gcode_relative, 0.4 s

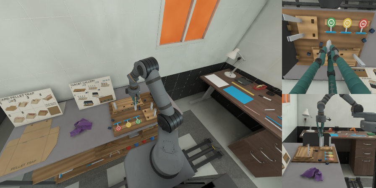R 560 7 201, -1 0 -100, -71 70 1, 17. Base. Camera 15 142 921, 64 -23 -73, -34 -94 0

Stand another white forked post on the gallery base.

G91 G1 X74.8 Y71.9 Z-8.0 A0.3 B-0.1 C-29.9 S0.3
